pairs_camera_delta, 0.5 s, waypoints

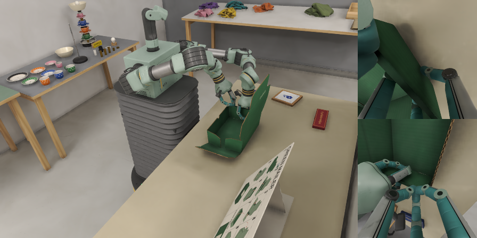R 285 -82 1437, 50 77 40, -50 -12 86, 0, tips 0 -9 147, 5 -1 142, -6 0 145. L 360 -3 1434, 8 83 56, 54 -51 67, 3, tips 0 14 143, 5 -5 142, -5 -5 141. Base. Camera 878, -8 -81 -58

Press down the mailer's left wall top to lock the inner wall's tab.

R: position x=+3 y=-2 z=-5 rotation rx=-0.3 ry=-0.6 rz=+1.3 grip=+13 thumb thumb_x=+0 thumb_y=-19 thumb_z=-1 index index_x=+19 index_y=+14 index_z=+3 middle middle_x=-17 middle_y=+13 middle_z=+1 | L: position x=+3 y=-2 z=+2 rotation rx=-3.8 ry=-1.5 rz=+2.6 grip=+10 thumb thumb_x=+0 thumb_y=-20 thumb_z=-12 index index_x=-21 index_y=+15 index_z=-19 middle middle_x=+21 middle_y=+14 middle_z=-18 | base forward=+0 left=+0 turn_left=+0.0
